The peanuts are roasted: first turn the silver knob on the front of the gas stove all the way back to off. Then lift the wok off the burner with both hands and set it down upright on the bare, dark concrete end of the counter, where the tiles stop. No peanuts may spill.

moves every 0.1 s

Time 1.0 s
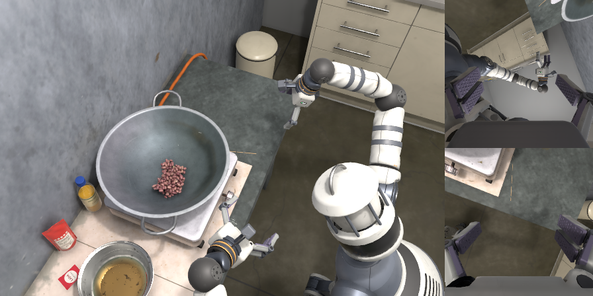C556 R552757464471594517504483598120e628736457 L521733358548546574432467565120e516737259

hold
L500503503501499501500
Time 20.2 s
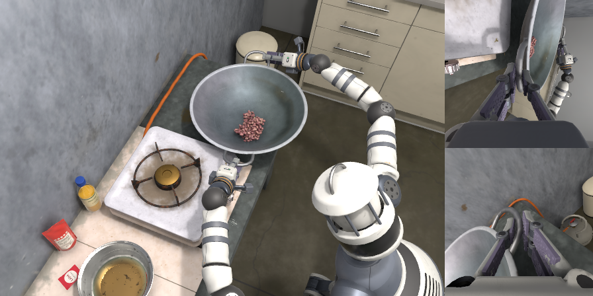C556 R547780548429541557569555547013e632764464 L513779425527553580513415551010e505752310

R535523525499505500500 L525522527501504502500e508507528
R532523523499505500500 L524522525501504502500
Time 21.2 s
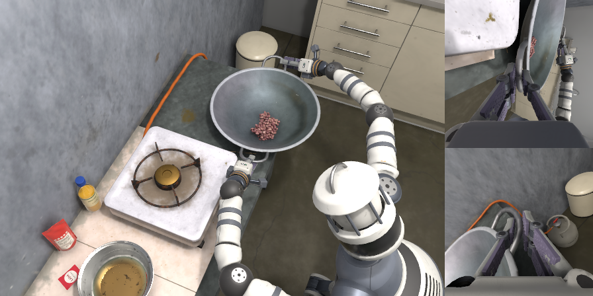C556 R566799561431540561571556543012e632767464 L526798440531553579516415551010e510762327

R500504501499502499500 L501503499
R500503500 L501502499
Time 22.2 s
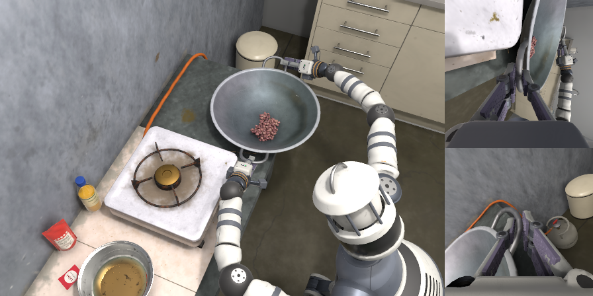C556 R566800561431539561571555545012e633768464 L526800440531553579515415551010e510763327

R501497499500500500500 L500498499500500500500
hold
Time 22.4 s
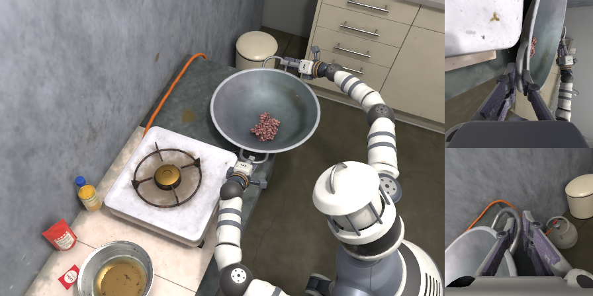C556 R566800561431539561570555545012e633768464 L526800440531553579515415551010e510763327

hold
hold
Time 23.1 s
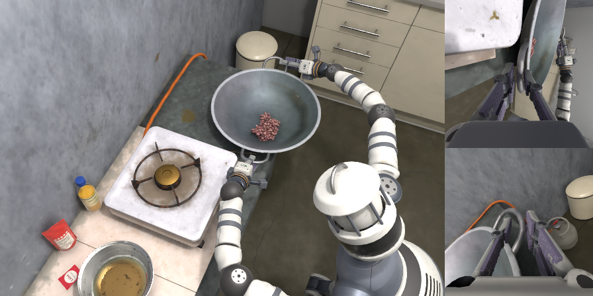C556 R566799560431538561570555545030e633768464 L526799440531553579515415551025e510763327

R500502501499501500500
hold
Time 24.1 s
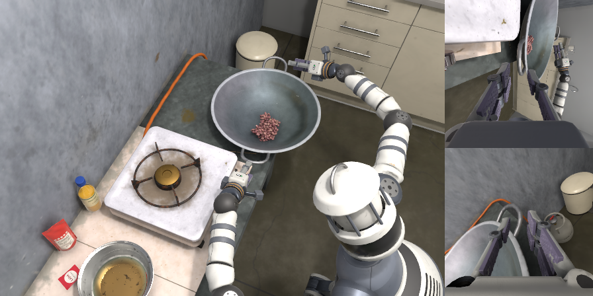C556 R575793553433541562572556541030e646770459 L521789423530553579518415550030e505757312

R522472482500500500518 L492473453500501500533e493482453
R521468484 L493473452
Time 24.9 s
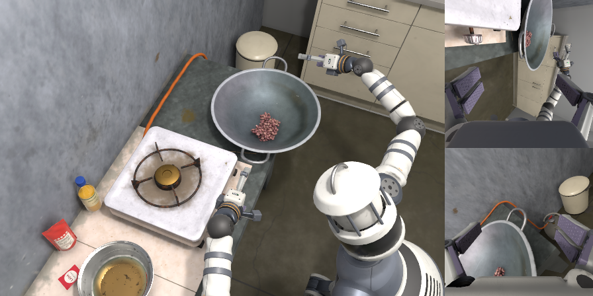C556 R584779546433541561572556541120e656771454 L518777403531553579518415550119e503750290

R500500500
L500500500
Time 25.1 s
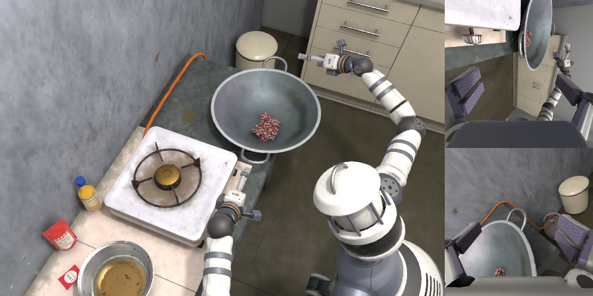C556 R584780546433541561572556541120e656771454 L518777403531553579518415550120e503750290

hold
hold
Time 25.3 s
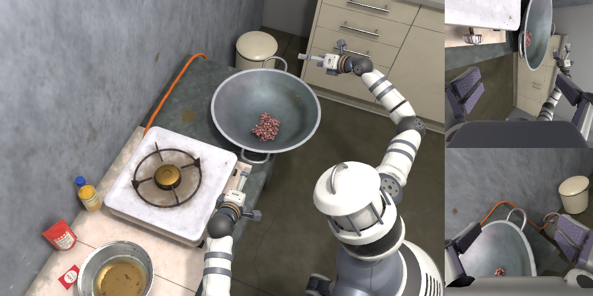C556 R584780546433541561572556541120e656771454 L518777403531553579518415550120e503750290

hold
hold
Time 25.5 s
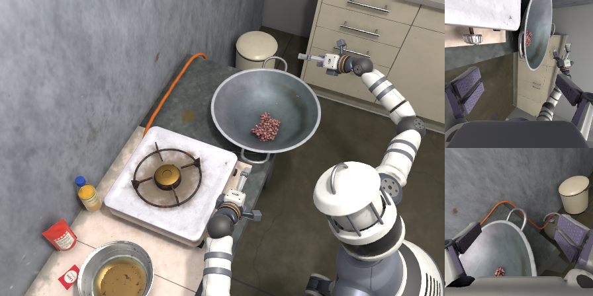C556 R584780546433541561572556541120e656771454 L518777403531553579518415550120e503750290

hold
hold
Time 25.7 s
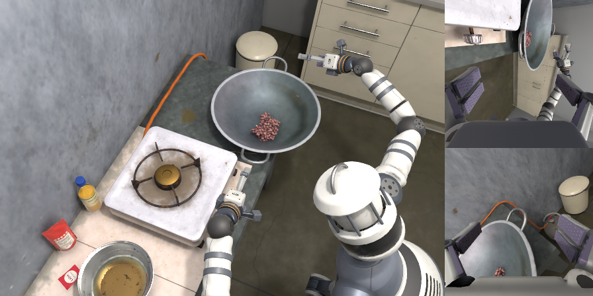C556 R584780546433541561572556541120e656771454 L518777403531553579518415550120e503750290

done
